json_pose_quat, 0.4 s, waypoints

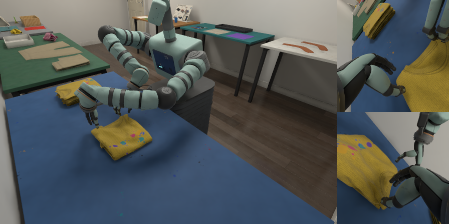R 478 109 63, 15 0 -99, 99 3 15, 40, tips 12 14 104, 18 66 105, 3 66 105. L 626 104 63, 1 15 -99, -3 99 15, 41, tips 12 -12 104, 18 -66 105, 4 -66 106. Base. Camera 785 815 582, -53 -63 -57, -77 64 0
{"right": {"position": [0.478, 0.109, 0.063], "rotation": [0.057, 0.693, 0.717, 0.052], "gripper": 0.040, "thumb": [0.012, 0.014, 0.104], "index": [0.018, 0.066, 0.105], "middle": [0.003, 0.066, 0.105]}, "left": {"position": [0.626, 0.104, 0.063], "rotation": [0.004, -0.015, 0.997, 0.076], "gripper": 0.041, "thumb": [0.012, -0.012, 0.104], "index": [0.018, -0.066, 0.105], "middle": [0.004, -0.066, 0.106]}, "base": [0.000, 0.000, 0.000]}

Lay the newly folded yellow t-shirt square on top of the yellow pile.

{"right": {"position": [0.478, 0.109, 0.041], "rotation": [0.053, 0.694, 0.717, 0.051], "gripper": 0.041, "thumb": [0.012, 0.013, 0.104], "index": [0.018, 0.067, 0.105], "middle": [0.003, 0.067, 0.105]}, "left": {"position": [0.627, 0.103, 0.042]}}
